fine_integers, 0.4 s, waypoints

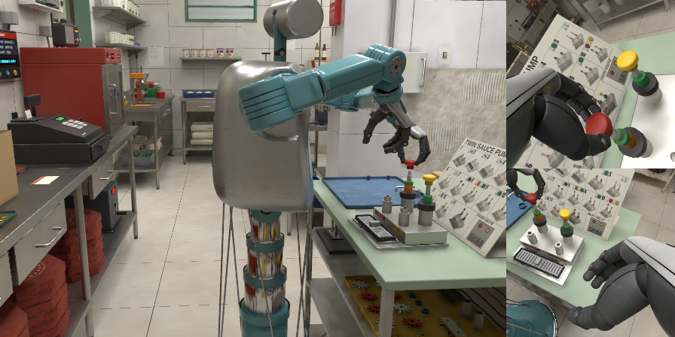R 258 -323 334, -35 43 -83, 94 13 -33, 40, tips 15 19 125, 21 74 125, 4 74 125. L 459 -2 220, 0 0 -100, -84 54 0, 27, tips 15 -25 124, 23 -67 125, 7 -67 125. Base. Camera -53 -1414 529, 1 97 -23, 100 -1 0
25827,-32267,33433,-17607,-18499,-999,4024,1516,1900,12461,2111,7444,12514,417,7403,12488,45894,-197,22000,-15077,27527,18,2686,1541,-2479,12402,2345,-6658,12496,679,-6671,12486,0,0,0

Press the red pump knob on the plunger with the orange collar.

25850,-32285,33425,-17607,-18499,-998,4015,1531,1908,12463,2105,7387,12516,413,7361,12419,45986,-184,21173,-15051,27473,190,1222,1739,-4971,11604,2169,-5365,12099,584,-5530,12056,-1,-6,-2
